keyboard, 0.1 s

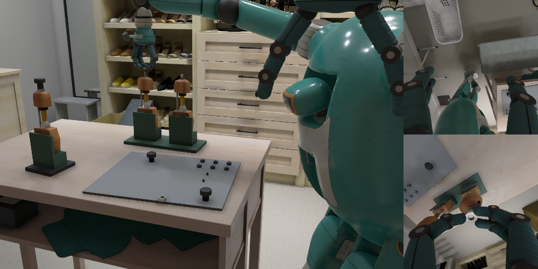R -200 194 1350, 0 100 -1, -68 0 73, 12, tips 0 -16 129, 12 12 131, -12 14 131. L 142 85 417, 1 100 0, -87 1 49, 126, tips 0 75 145, 12 -74 147, -12 -74 147. Base. Camera 466, 0 31 95, 100 0 0

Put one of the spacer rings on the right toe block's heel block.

R> a1 f4 s1 x12
